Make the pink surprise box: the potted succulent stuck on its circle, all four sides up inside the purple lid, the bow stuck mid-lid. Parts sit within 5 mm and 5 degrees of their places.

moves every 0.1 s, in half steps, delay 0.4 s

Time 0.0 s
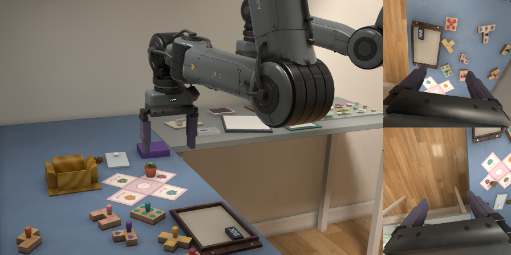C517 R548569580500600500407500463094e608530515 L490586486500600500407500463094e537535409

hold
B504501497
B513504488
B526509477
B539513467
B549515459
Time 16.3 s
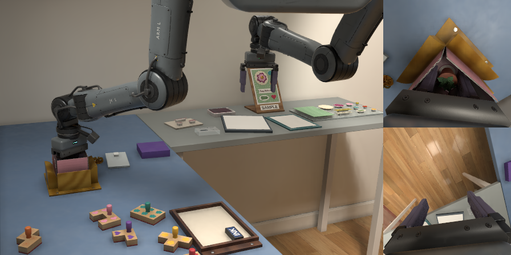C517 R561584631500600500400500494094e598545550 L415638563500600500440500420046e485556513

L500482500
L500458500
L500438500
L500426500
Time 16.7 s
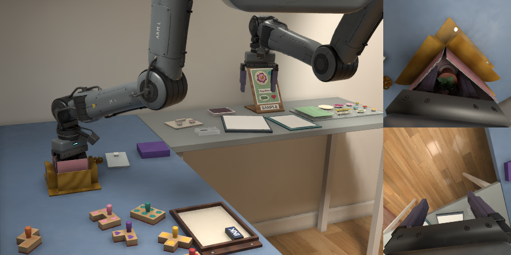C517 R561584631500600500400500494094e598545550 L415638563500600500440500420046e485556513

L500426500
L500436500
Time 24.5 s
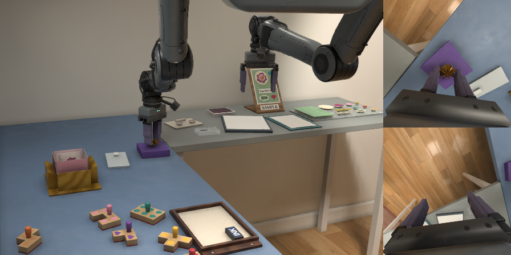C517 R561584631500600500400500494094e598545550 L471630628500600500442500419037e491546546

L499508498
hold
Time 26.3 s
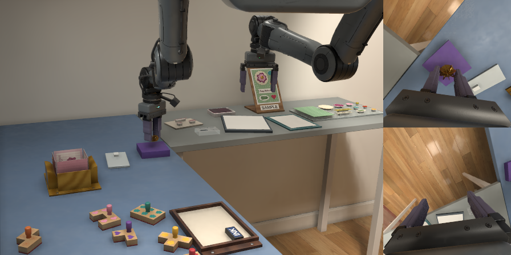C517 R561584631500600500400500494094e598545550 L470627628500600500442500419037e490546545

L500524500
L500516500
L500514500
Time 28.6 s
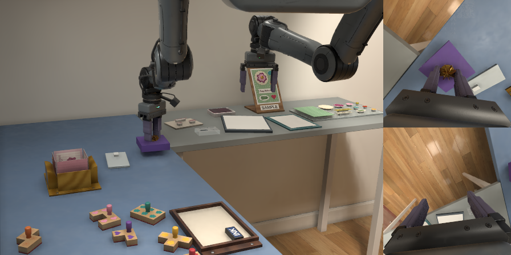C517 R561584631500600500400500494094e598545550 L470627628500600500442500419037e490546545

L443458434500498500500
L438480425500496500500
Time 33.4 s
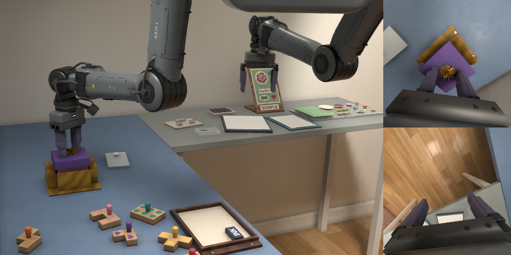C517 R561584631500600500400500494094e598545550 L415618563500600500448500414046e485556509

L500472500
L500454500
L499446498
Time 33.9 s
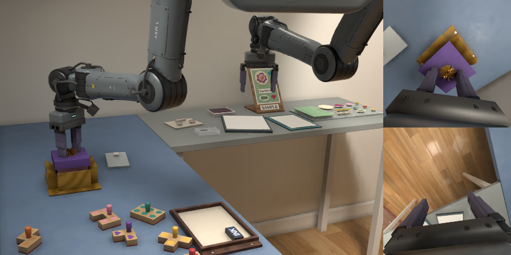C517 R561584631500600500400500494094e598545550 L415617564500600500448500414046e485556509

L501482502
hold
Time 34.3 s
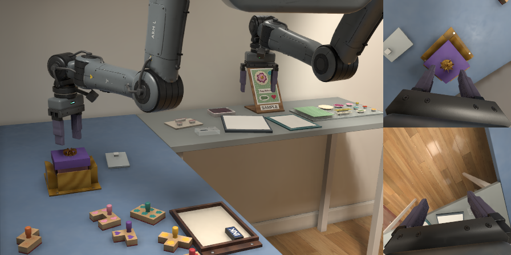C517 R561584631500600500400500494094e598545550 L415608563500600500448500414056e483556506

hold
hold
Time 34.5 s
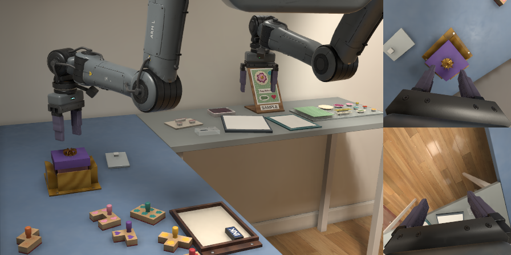C517 R561584631500600500400500494094e598545550 L415605563500600500448500414056e482556505

hold
hold
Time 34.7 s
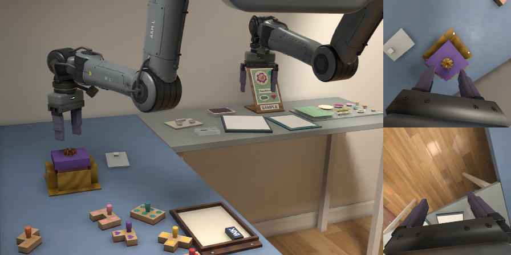C517 R561584631500600500400500494094e598545550 L415605563500600500448500414056e482556505

hold
hold
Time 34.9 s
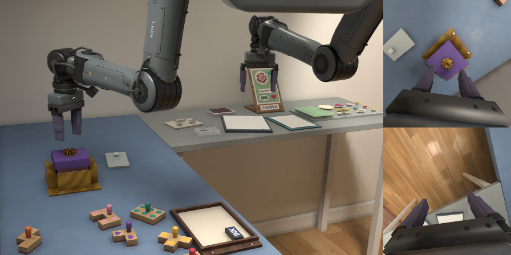C517 R561584631500600500400500494094e598545550 L415605563500600500448500414056e482556505

hold
hold
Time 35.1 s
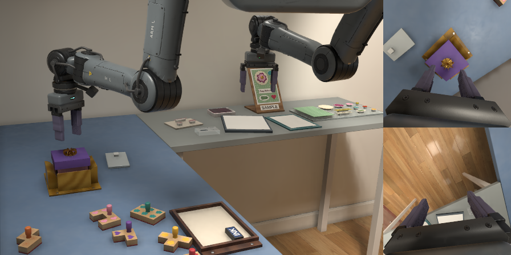C517 R561584631500600500400500494094e598545550 L415605563500600500448500414056e482556505

hold
hold
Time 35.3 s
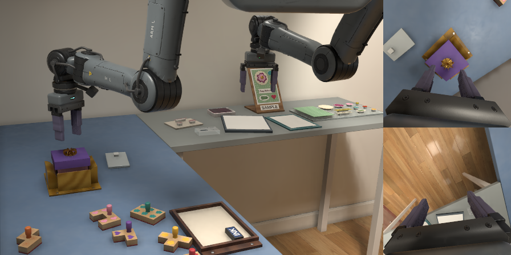C517 R561584631500600500400500494094e598545550 L415605563500600500448500414056e482556505

done
